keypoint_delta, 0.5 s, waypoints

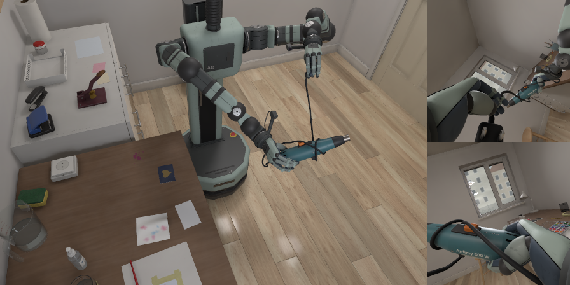R 261 763 607, 91 23 -35, -31 -22 -93, 22, tips 7 15 102, 18 51 104, 8 47 103, -10 51 100. L 333 624 876, 3 73 -69, 24 66 71, 0, tips 11 -49 98, 18 -39 104, 4 -31 99, -10 -38 103. Camera 1025, 0 74 67, 100 0 0

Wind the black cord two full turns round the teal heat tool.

R523571595499513534518522558t515558463i498473483m496489493r500494499 L472440423489499498486499500t511466463i495532476m501506496r500500500
